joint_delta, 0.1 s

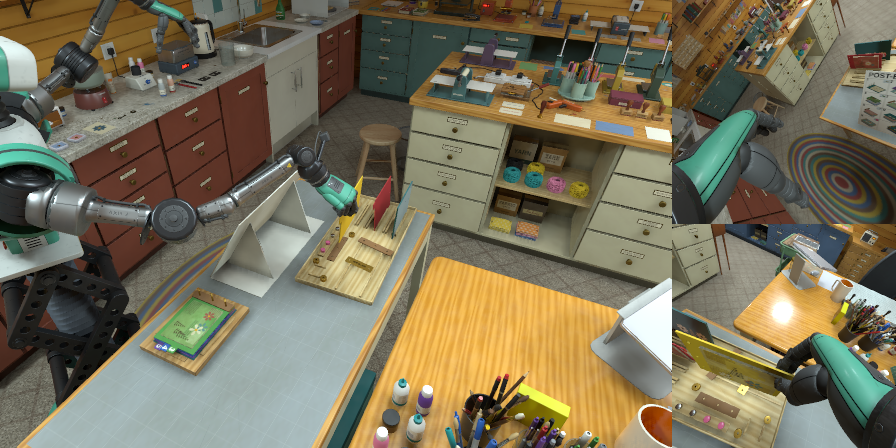R joints 68 32 -36 51 27 -75 67, 693 -407 271, 23 26 -94, 54 -84 -10, 0, tips 15 40 123, 23 54 125, 6 55 125, -10 43 56, -22 41 51. L joints 102 43 -50 86 69 -108 33, 508 228 583, 0 0 -100, -100 0 0, 96, tips 15 12 123, 21 -106 124, 4 -106 125, -13 -107 122, -28 -104 102. Torso joints 350. Base. Camera 113 -1196 977, 45 65 -61, 82 -57 1

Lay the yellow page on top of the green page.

R514486496459498517490499t507546468i495474486m498477485r500500500l501499501 L500489494483494507494500 B476479500
